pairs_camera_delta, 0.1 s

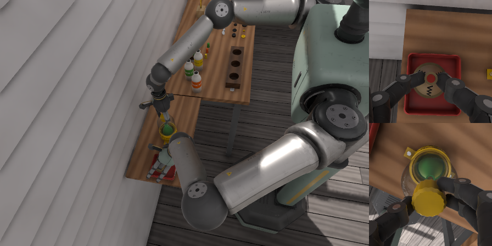R -91 -33 1082, 9 54 84, -37 -76 53, 30, tips 0 -25 144, 23 17 146, 0 22 146, -23 91 139. L -112 164 1007, -48 36 80, 22 -83 51, 10, tips 0 15 144, 23 -84 143, 0 -13 146, -23 -84 142. Base. Camera 1044, -8 -54 -84

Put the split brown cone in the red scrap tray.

R: position x=+0 y=+2 z=-1 rotation rx=+2.3 ry=+14.6 rz=+22.7 grip=-15 thumb thumb_x=+0 thumb_y=+21 thumb_z=-8 index index_x=+0 index_y=-17 index_z=-7 middle middle_x=+0 middle_y=-18 middle_z=-6 ring ring_x=+0 ring_y=-3 ring_z=+2 | L: position x=+10 y=+0 z=+2 rotation rx=-0.1 ry=+0.5 rz=-0.3 grip=-10 thumb thumb_x=+0 thumb_y=-6 thumb_z=-2 index index_x=+0 index_y=-4 index_z=-2 middle middle_x=+0 middle_y=+9 middle_z=-3 ring ring_x=+0 ring_y=+3 ring_z=+1 | base forward=+0 left=+0 turn_left=+0.0
